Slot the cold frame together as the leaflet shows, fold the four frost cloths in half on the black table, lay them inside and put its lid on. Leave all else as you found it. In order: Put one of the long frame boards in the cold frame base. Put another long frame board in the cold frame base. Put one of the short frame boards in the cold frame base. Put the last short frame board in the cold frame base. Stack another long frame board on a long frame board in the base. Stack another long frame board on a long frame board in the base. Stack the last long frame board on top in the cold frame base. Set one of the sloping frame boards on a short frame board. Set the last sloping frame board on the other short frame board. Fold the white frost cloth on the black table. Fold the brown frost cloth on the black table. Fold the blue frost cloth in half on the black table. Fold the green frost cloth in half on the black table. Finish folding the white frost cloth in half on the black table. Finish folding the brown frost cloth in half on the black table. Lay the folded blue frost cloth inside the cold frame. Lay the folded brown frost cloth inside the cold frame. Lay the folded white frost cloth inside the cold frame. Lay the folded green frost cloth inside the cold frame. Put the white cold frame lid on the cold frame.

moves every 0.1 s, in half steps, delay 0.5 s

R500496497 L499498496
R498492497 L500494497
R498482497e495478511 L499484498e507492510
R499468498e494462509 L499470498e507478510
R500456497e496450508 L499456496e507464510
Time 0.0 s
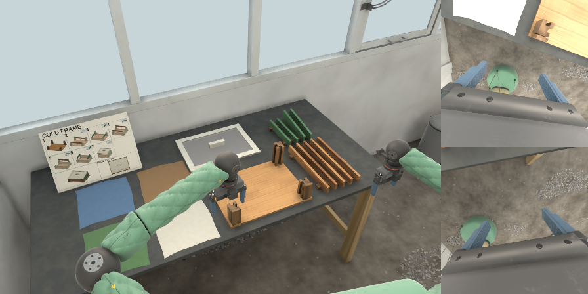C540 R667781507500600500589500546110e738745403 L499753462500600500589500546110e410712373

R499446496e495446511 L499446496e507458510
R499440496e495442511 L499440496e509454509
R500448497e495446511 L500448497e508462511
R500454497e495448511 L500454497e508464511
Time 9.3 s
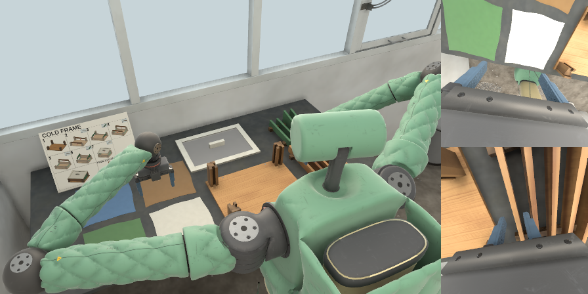C540 R602792566500600500593500537037e699662534 L430742471500600500593500537110e376698354

Re492506506 L449524419e548512409
L450524420e548510413
L457520427e544502428
L464520437e538500443
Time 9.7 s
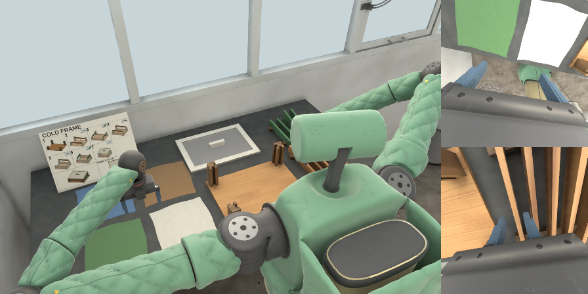C540 R602792566500600500593500537037e698662534 L418748454500600500593500537110e384699330

L474512457e524500465
L483506473e515504479
L493500487e503500493
Le496500505
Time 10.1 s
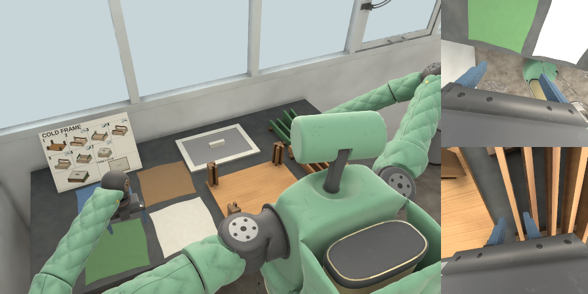C540 R602792566500600500593500537037e699662534 L407753438500600500593500537110e395701310

L503498498
hold
hold
hold
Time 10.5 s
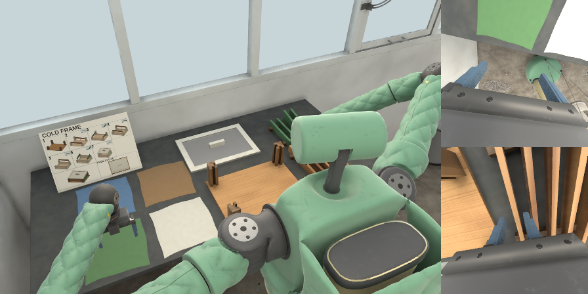C540 R602792566500600500593500537037e698662534 L402756430500600500593500537110e400702303

R504498499
R506496498 L504494499
hold
hold
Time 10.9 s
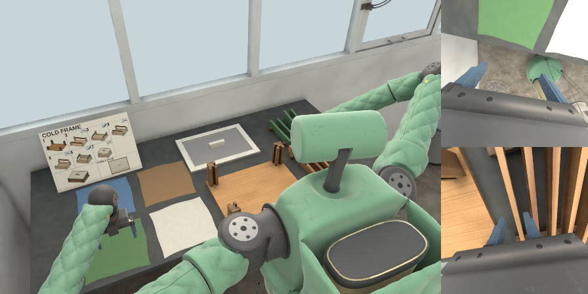C540 R602792566500600500593500537037e698662534 L402756430500600500593500537110e400702303

L503496498
hold
R503502500e486494508
R501508504e475490513
R499518508e465486520
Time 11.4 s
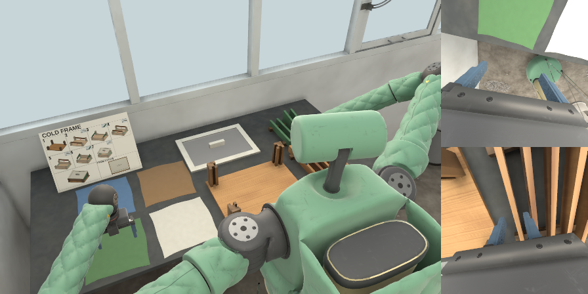C540 R602792565500600500593500537037e699662534 L402756430500600500593500537110e400702303

R497526510500498500500e459486525
R497530510e462496525
R500532507e475508520
R502532503e481516518
R503528500e485516516
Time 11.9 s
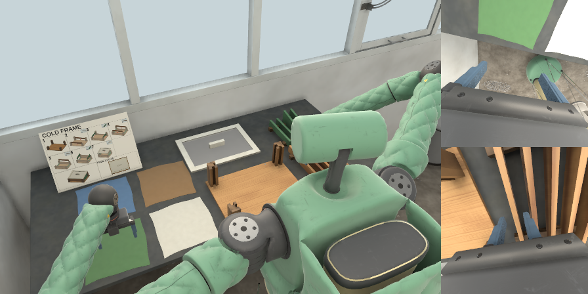C540 R602794566500600500593500537037e696660536 L402756429500600500593500537110e400702303

R502526499e480512517
R502524499
R502516499
hold
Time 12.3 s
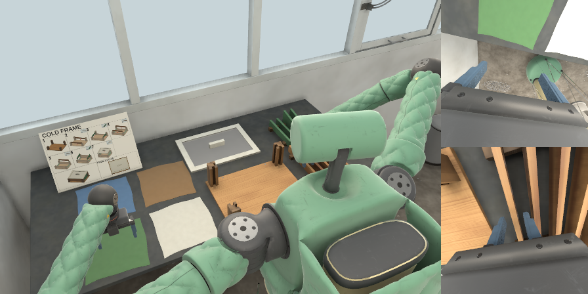C540 R601801568500600500593500538037e690661539 L402756430500600500593500537110e400702303

hold
R502498499500500503463
hold
hold
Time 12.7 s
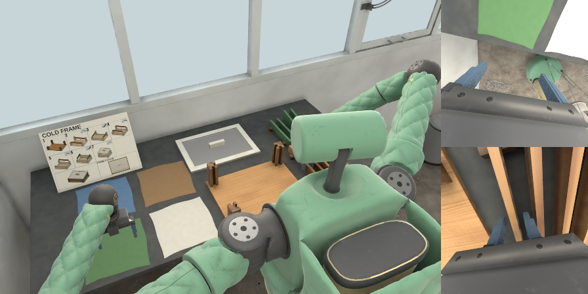C540 R601806568500600500592500538037e688663541 L402756429500600500593500537110e400702303

hold
hold
hold
hold
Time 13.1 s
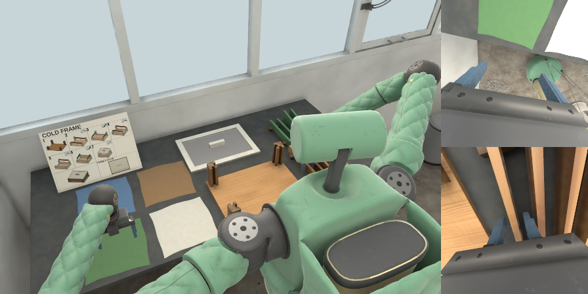C540 R601806568499600500593501538023e689664541 L402756429500600500593500537110e400702303

hold
R504486499
R504472499
R502458499
R502450499
R502438499
R502426499
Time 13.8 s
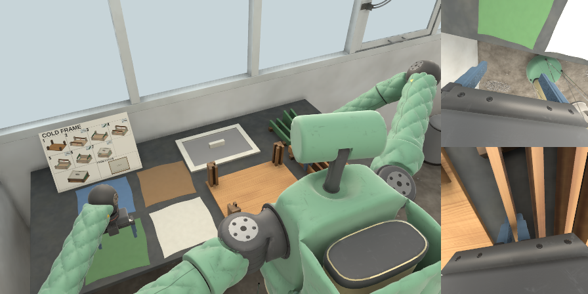C540 R601806568499600500593501538011e689663541 L402756430500600500593500537110e400702303

R502410499
R503398500
R502394499500498500500
R496400498499494498500
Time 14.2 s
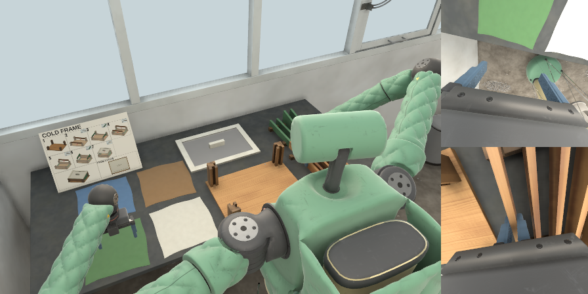C540 R601796568499600500593501538011e693659537 L402756429500600500593500537110e400702303

R477410499499486498500
R457428499500476500500e475472506
R444458498500468500500e458482523
R440482496500464500500
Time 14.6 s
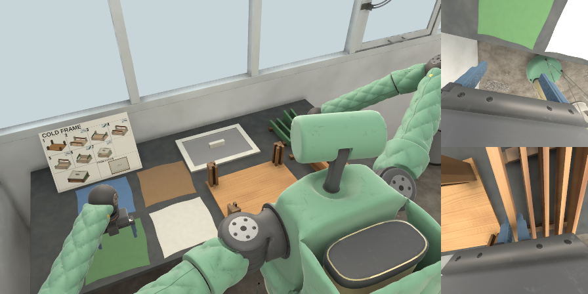C540 R601776568499600500592501538011e699651529 L402756429500600500593500537110e400702303

R440496496500464500500
R442496495501464502500
R442496495501464502500
R442496495501464502500
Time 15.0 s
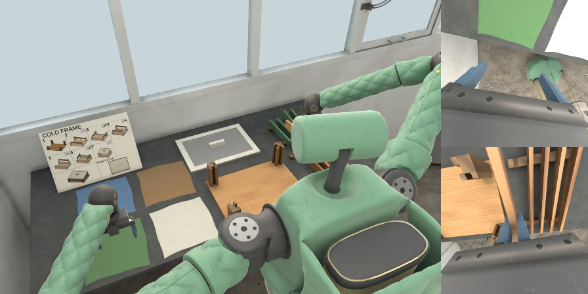C540 R593762568500600500585500552011e696645528 L402756429500600500593500537110e400702303

R440498496500464500500
R440498496500464500500
R440498496500464500500
R442498495501464502500
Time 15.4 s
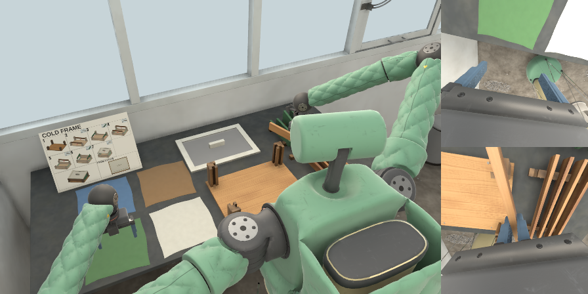C540 R581761568500600500569500572011e685642534 L402756430500600500593500537110e400702303

R440498496500464503500
R440496496500464503500
R443498497500464500500
R442496498500464500500e440514526
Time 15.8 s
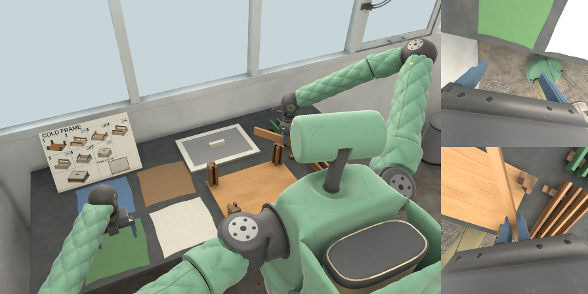C540 R568761567501600500548500588011e673641540 L402756430500600500593500537110e400702303

R440498496500464500500e442516525
R440498496501466502500e440514523
R443496497501466502500e441512521
R442496495501464502500e444518521
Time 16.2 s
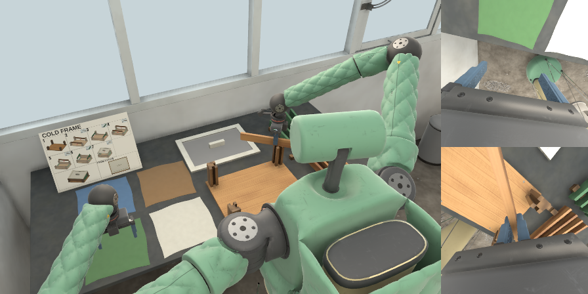C540 R555761567500600500523500597011e662642545 L402756429500600500593500537110e400702303

R442498495500464500500e454542528
R443500497500466500500e466566535
R449506498500468500500e473580537
R469506498501480502500e480556524
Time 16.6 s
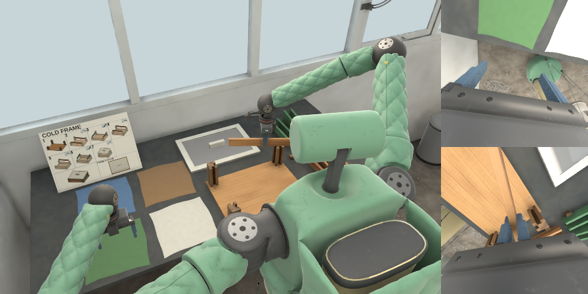C540 R542761567500600500498500600011e651644549 L402756430500600500593500537110e400702303

R490502497500492503500
hold
hold
hold
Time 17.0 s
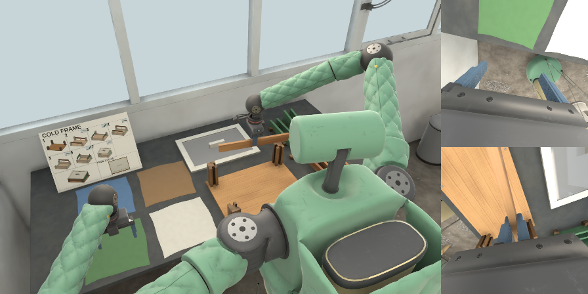C540 R529762566501600500473500596011e644655555 L402756429500600500593500537110e400702303

R503498500
R507498503 L504498505 B500500501
R512498503 L504498509500502500500 B500500503
R520496503500502500500 L505496514 B500500506
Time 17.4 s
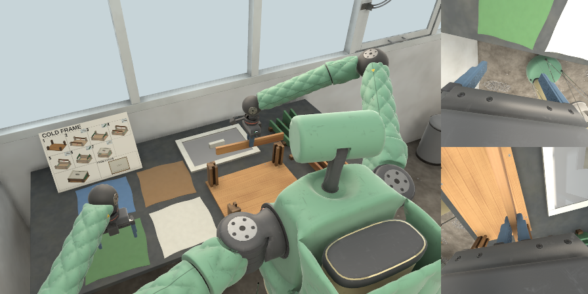C540 R528763566499600500469500595011e644657556 L402756429500600500593500537110e400702303

R524496502500504500500 L508496519500504500500 B500500509
R530496503500506500500 L510496525501504502500 B500500511
R535496507500506500500 L509496530501506502500 B500500513
R540496508500506500500 L510496535500506500500 B500500515
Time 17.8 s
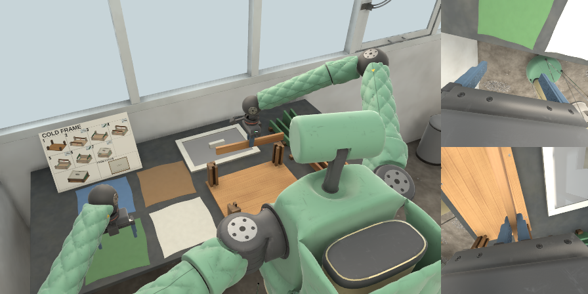C540 R528763566500600500469500595011e644657556 L402756430500600500593500537110e400702303

R546498509500506500500 L512496541500508500500 B500500517
R549498509500508500500 L513496545500508500500 B500500519
R555496512500508500500e541514495 L515496548500508500500 B500500521
R555496512500508500500 L515498548500508500500 B500500522
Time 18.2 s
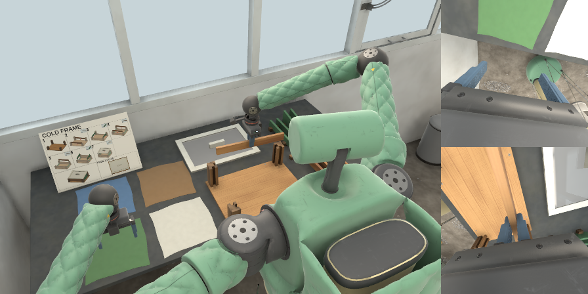C540 R528763566500600500470500595011e644657557 L402756430500600500593500537110e399701303

R560498511500510500500 L516496553500510500500 B500500523
R561496513502510499500 L515496555500510500500 B500500524
R564496513502510499500 L517496557501510502500 B500500524
R564498513500510500500 L517498557501510502500 B500500525
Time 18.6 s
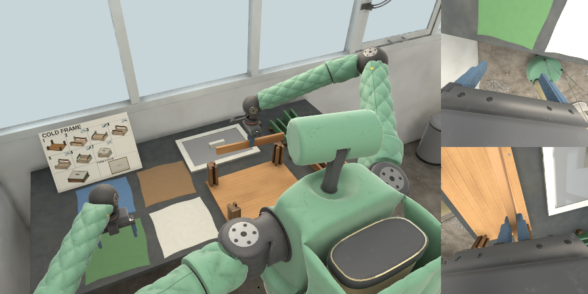C540 R528763566500600499469500595011e645657559 L402756430500600500593500537110e397701304

R564498513500510500500e556516492 L518498556500510500500 B500500525
R561498513500510500500 L517496554502510499500 B500500525
R561498513500510500500 L517496554502510499500 B500500524
R558496512500508500500 L515498551500508500500 B500500523
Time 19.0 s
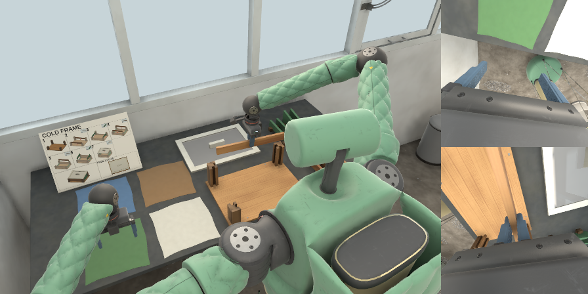C540 R528763566500600500469500595011e645658561 L402756430500600500593500537110e395700304

R557496511500508500500 L515498551500508500500 B500500522
R553496511500508500500 L514496549500508500500 B500500521
R550498511500508500500e541518492 L513496545501508502500 B500500519
R544498510500508500500 L513496538501506502500 B500500517
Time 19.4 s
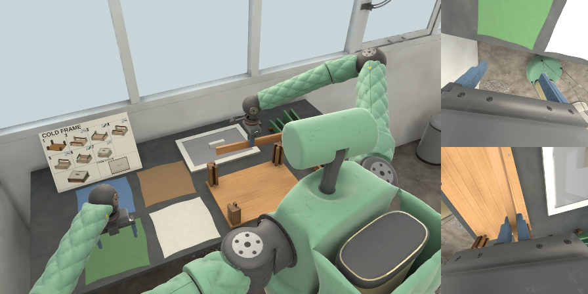C540 R528763566500600500470500595011e646660565 L402756430500600500593500537110e394700303

R540498508500506500500 L512496533500506500500e474496549 B500500516
R535496507500504500500 L509496530500506500500e475494548 B500500513
R529498506500504500500 L508496524e481498538 B500500511
R522498504500504500500 L508498519500504500500e483502532 B500500509
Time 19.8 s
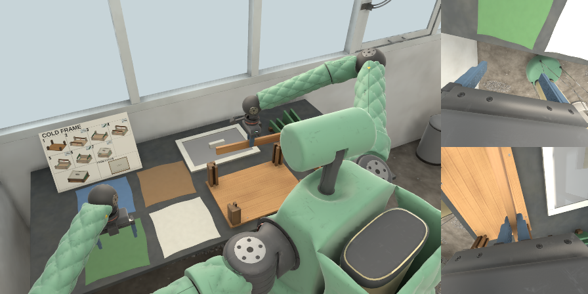C540 R528763566500600500469500595011e647662566 L402756430500600500593500537110e393700304

R517496503 L505496514e486502525 B500500506
Le490500520 B500500503
L504498502
hold
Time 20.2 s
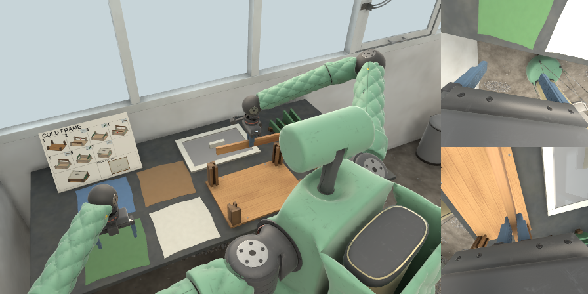C540 R528763566500600500469500595011e647664568 L402756430500600500593500538110e393699303

R504498499
hold
hold
hold
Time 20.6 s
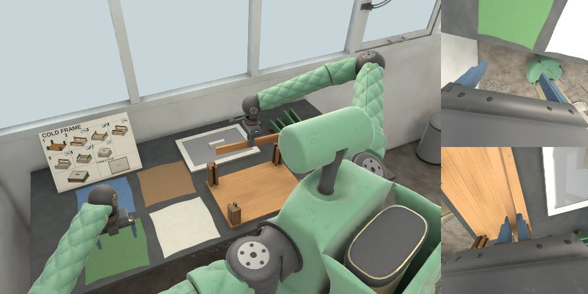C540 R528763566500600500469500595011e647665568 L402756429500600500593500538110e393699303

R496504498500498500500e475494506
R490510497500494500500e465480506
R486518498500490500500e452468505
R484522499500490500500e445466505
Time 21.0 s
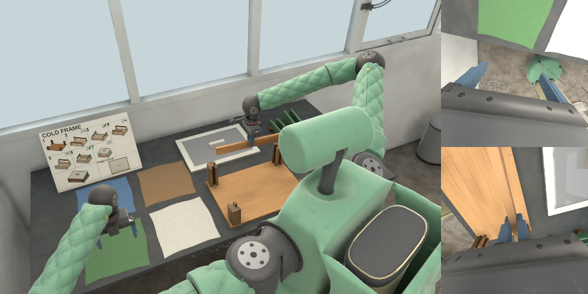C540 R528763566500600500469500595011e648665568 L402756429500600500593500538110e393699303

R487526499500494500500e441464503
R493526497500496500500e447466501
R499522498e456474500
R502516499e464482501
Re475492503
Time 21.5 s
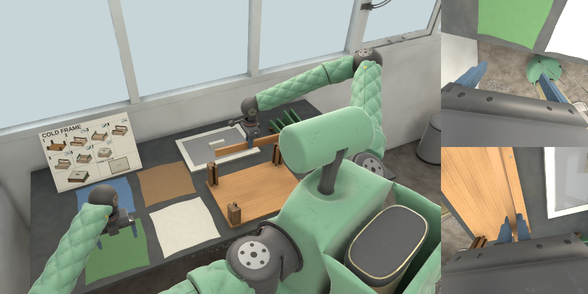C540 R526766566500600500464500593011e641659569 L402756429500600500593500538110e393699303

hold
hold
hold
R503502500
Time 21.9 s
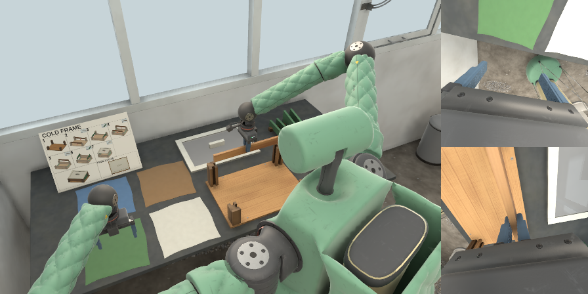C540 R524772566500600500462501592011e634653568 L402756429500600500593500538110e393699303

R503508500
R503510500501500502500
R503510500
R503508500
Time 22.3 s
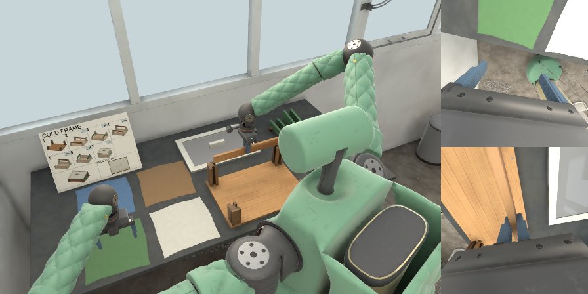C540 R524772566500600500462500592011e633653568 L402756429500600500593500538110e393699303

R502508499
R502510499
R503510500
R503510500
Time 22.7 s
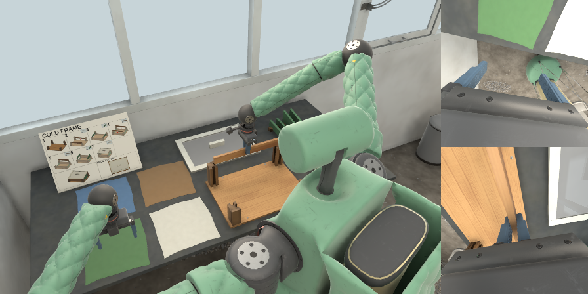C540 R524774566500600500462500592011e633653569 L402756429500600500593500538110e393699303

R503510500
hold
hold
hold
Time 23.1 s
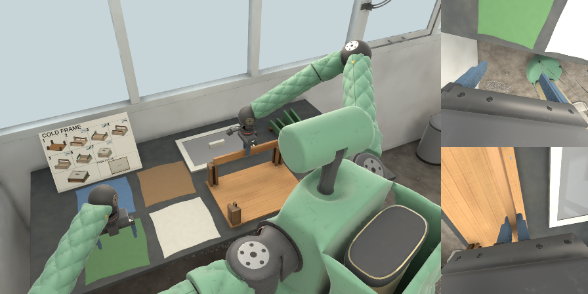C540 R524777566499600500462500592011e632654569 L402756429500600500593500538110e393699303

R503512500
R503524500
R503534500
R503538500
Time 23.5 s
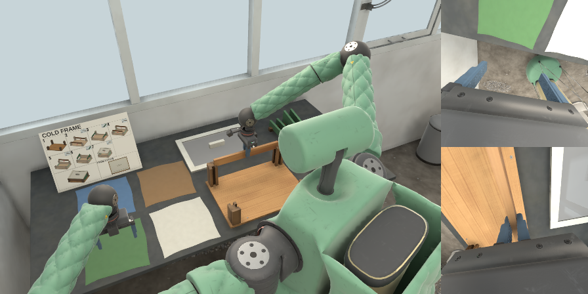C540 R524778566499600500462500592011e631655569 L402756429500600500593500538110e393699303

R504538499
R504538499
R504540499
R503540500
R503540500
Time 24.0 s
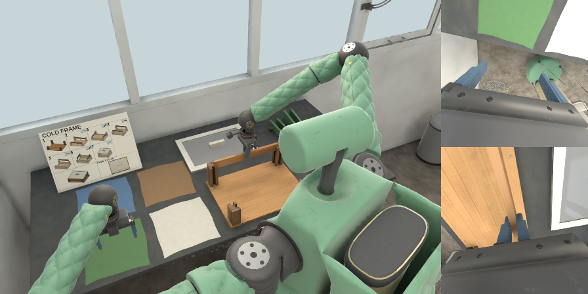C540 R524783566499600500462500592011e629657571 L402756429500600500593500538110e393699303

R503538500
R504538499e473526510
R503538500
R503538500e460510507
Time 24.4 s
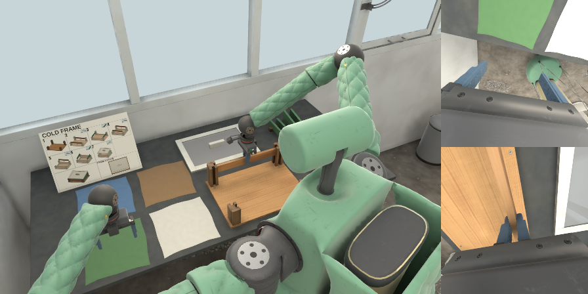C540 R524791566500600500462500592011e625660572 L402756429500600500593500538110e393699303

R504534499e445490503
R504528499e452494502
R503520500e471506504
R503514500e484514505
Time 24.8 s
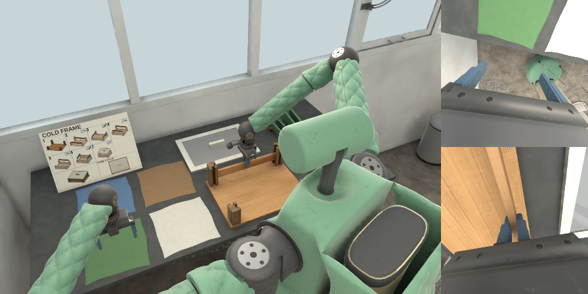C540 R524798566500600500462500592011e622664574 L402756429500600500593500538110e393700303

R504512499e484514505
Re484512505
hold
hold
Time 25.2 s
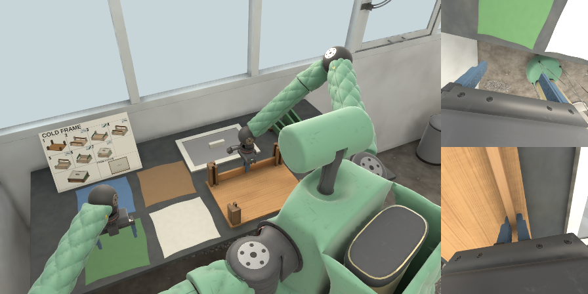C540 R524805566500600500462500592011e615662574 L402756429500600500593500538110e393699303

hold
R503508500
R503510500
R503512500
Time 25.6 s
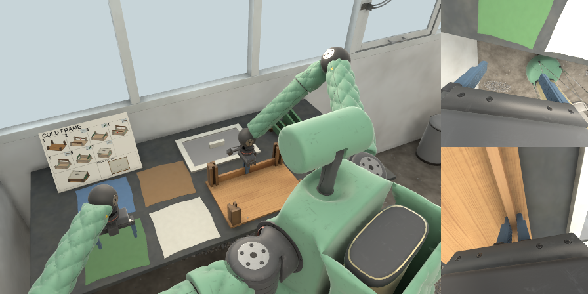C540 R524806566500600500462500592011e615663574 L402756429500600500593500537110e393699303

R503514500
hold
hold
hold
hold
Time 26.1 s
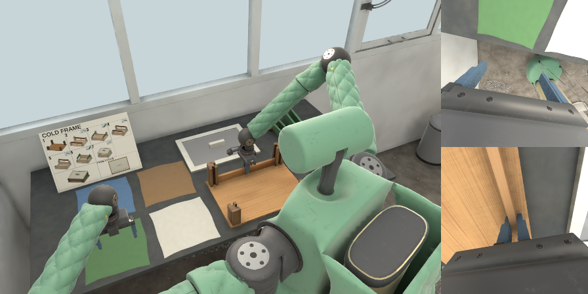C540 R524806566500600500462500592011e615663574 L402756429500600500593500538110e393699303

R504506499
R504500499
R504496499
R504492499
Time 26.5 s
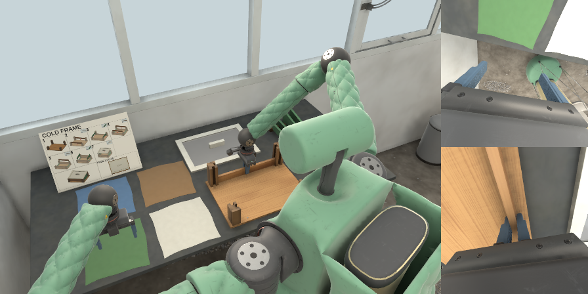C540 R524806566500600500462500592012e614663574 L402756429500600500593500538110e393699304

R503490500
hold
hold
hold
R503500500
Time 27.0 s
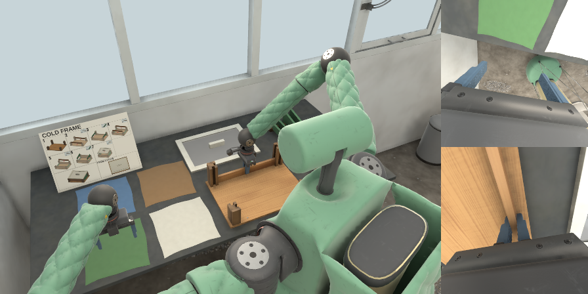C540 R524806566500600500462500592011e615663574 L402756430500600500593500538110e393699303

R503502500
R503506500
R503506500
hold
hold
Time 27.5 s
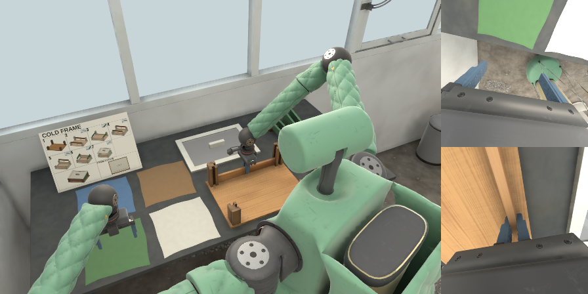C540 R524806566499600500462500592011e616663574 L402756429500600500593500538110e393699303

R504502499500500500524
hold
hold
R503502500
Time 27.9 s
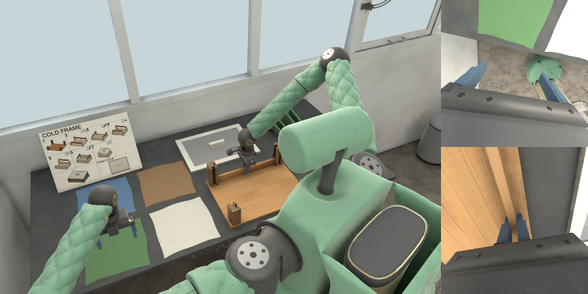C540 R524806566500600500462500592011e614663574 L402756429500600500593500538110e393699303

hold
hold
R503496498
R503486498
R503474500
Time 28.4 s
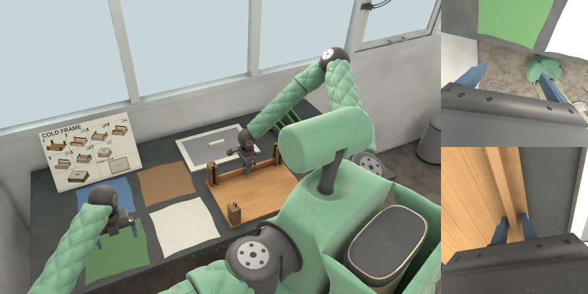C540 R524807566500600500462500592035e614663574 L402756429500600500593500538110e393699303

R503454500
R503438500
R502422499
R503412498
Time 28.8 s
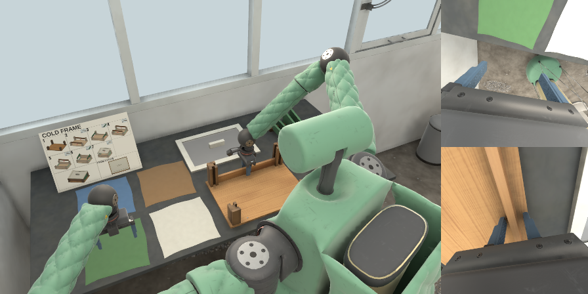C540 R524807566500600500462500592035e614662574 L402756429500600500593500538110e393699303

R509406499500506500500
R513406498500514500500
R518410494500524500500
R523422494500530500500e539476482
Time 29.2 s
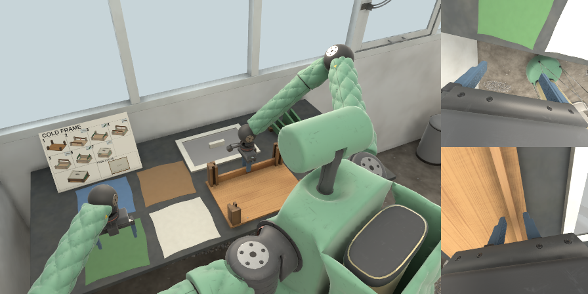C540 R524797566500600500462500592035e620656572 L402756429500600500593500538110e393699303

R524428492500532500500
R525434494497534500500
R524440492499532498500
R523440494500532500500
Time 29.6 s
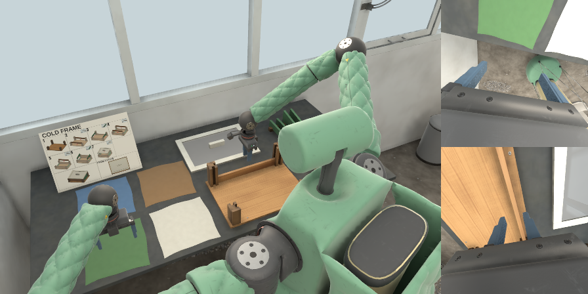C540 R525777566500600501468499595035e630647567 L402756429500600500593500538110e393699303

R521446495500528500500
R519454496500524500500
R515468497500516500500
R510480497500510500500
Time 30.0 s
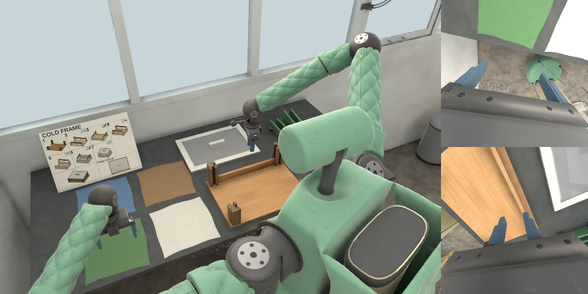C540 R530763564500600500491500600035e640643562 L402756429500600500593500538110e393699303

R506490498
hold
hold
hold
